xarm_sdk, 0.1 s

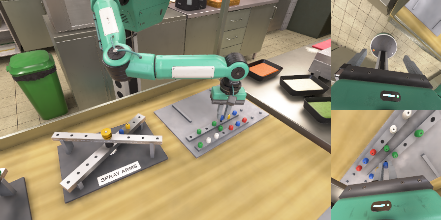R 696 -310 47, 0 0 -100, -85 -53 0, 14. L 371 26 353, 1 0 -100, 0 -100 0, 110. Base. Camera 823 -899 549, -42 64 -65, 83 56 1
right.set_servo_cartesian([695.7, -310.1, 46.7, -179.7, 0.2, -57.9])
right.set_gripper_position(111)
left.set_servo_cartesian([370.9, 26.4, 352.8, 179.8, -0.3, 0.0])
left.set_gripper_position(850)
base.move(0.0, 0.0, 0.0)

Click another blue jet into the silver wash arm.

right.set_servo_cartesian([680.8, -323.0, 69.1, -179.7, 0.2, -57.9])
right.set_gripper_position(0)
left.set_servo_cartesian([370.6, 27.0, 352.8, 179.7, -0.4, 0.0])
base.move(0.2, -0.1, 0.0)
